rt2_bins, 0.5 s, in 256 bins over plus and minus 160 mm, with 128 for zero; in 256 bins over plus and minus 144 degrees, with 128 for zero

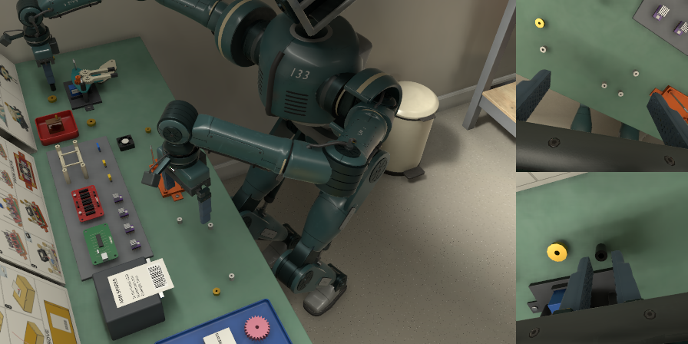R 471 -603 868, 0 0 -100, -29 -96 0, 23. L 508 134 991, 0 0 -100, 0 -100 0, 110. Base. Camera 899 772 1839, -47 -51 -72, -75 66 2

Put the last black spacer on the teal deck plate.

0 129 128 120 128 128 128 202 128 128 128 128 128 128 0 128 128 128
